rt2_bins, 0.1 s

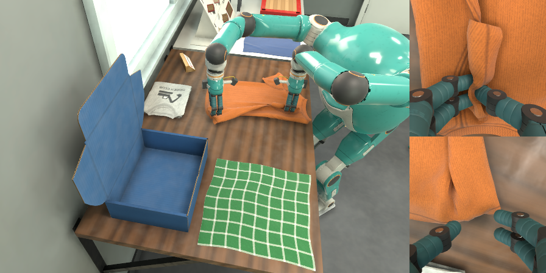R 636 -133 61, 0 0 -100, 25 97 0, 37, tips 0 -28 145, 12 26 147, -12 26 147. L 333 -45 19, 5 5 -100, -62 -78 -7, 0, tips 0 5 142, 12 -10 145, -12 -9 145. Base. Camera 1075 646 825, -32 -62 -72, -89 45 1

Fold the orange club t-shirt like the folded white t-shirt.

0 125 129 127 128 127 138 181 128 128 128 128 128 128 128 127 127 128 128 128 128 128 128 254 128 128 128 128 128 128 128 128 128 128 128 128
